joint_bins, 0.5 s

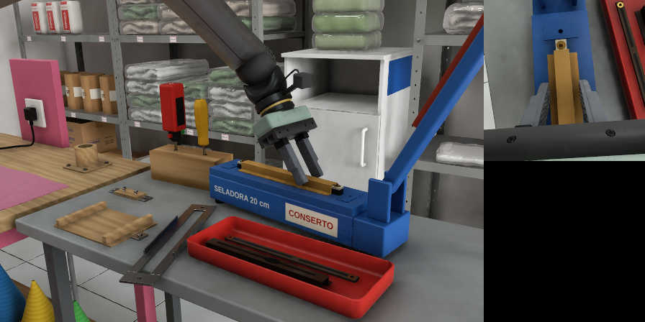R joints 37 61 12 68 -53 60 -65, 554 -439 895, -23 -50 -83, -91 41 0, 35. Torso joints 576. Base. Camera -240 -616 1169, 89 34 -29, 35 -94 -3

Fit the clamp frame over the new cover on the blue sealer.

127 111 133 137 137 152 142 80 129 128 128 128
